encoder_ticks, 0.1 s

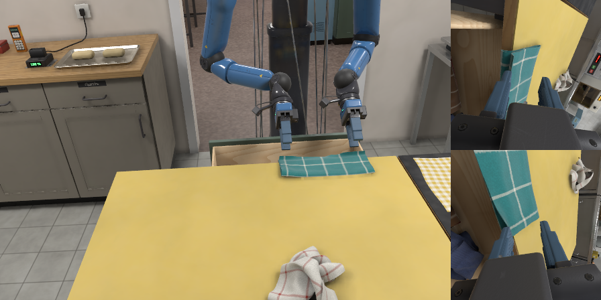R joints -48 -26 119 -46 -58 -30, 394 -71 855, 83 0 -56, 56 0 83, 42. L joints -27 -34 123 -34 -42 133, 394 148 851, 82 0 -57, 57 0 82, 42. Torso joints 680. Base. Camera 1492 -210 1547, -84 -4 -54, -1 100 -7
1503,1754,3399,1525,1385,1710,42,1740,1666,3442,1665,1569,3556,42,680,0,0,2048

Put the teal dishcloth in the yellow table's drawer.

1457,1745,3391,1479,1370,1770,48,1689,1650,3439,1590,1566,3648,48,680,0,0,2048
